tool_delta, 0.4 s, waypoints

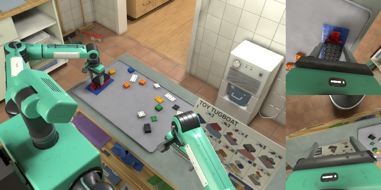R 144 903 541, 0 100 0, -69 0 72, 110. L -263 1100 1180, 0 100 0, -82 0 58, 73. Base. Camera 1158, 1 72 69, 100 -1 0

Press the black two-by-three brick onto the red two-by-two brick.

R500500500500500500500 L508463479501501492472 B500500500
